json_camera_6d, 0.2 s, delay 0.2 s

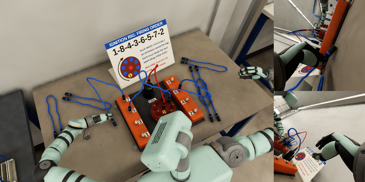R 530 -80 1025, -85 17 50, -51 -51 -70, 22, tips 12 22 104, 20 57 105, 5 57 105. L -147 144 1141, 49 -6 87, -79 41 46, 2, tips 13 -27 106, 20 -42 106, 6 -42 107. Base. Camera 1052, -3 -56 -83
{"right": {"position": [0.530, -0.080, 1.025], "rotation": [-0.137, 0.846, -0.514, -0.510, -0.506, -0.696], "gripper": 0.022, "thumb": [0.012, 0.022, 0.104], "index": [0.020, 0.057, 0.105], "middle": [0.005, 0.057, 0.105]}, "left": {"position": [-0.147, 0.144, 1.141], "rotation": [0.384, 0.910, -0.156, -0.785, 0.411, 0.463], "gripper": 0.002, "thumb": [0.013, -0.027, 0.106], "index": [0.020, -0.042, 0.106], "middle": [0.006, -0.042, 0.107]}, "base": [0.000, 0.000, 0.000]}

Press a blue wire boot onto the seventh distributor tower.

{"right": {"position": [0.530, -0.080, 1.025], "rotation": [-0.137, 0.847, -0.514, -0.510, -0.505, -0.696], "gripper": 0.022, "thumb": [0.012, 0.022, 0.104], "index": [0.020, 0.057, 0.105], "middle": [0.005, 0.057, 0.105]}, "left": {"position": [-0.147, 0.144, 1.141], "rotation": [0.384, 0.910, -0.155, -0.785, 0.410, 0.463], "gripper": 0.000, "thumb": [0.014, -0.040, 0.103], "index": [0.019, -0.039, 0.105], "middle": [0.005, -0.037, 0.104]}, "base": [0.000, 0.000, 0.000]}
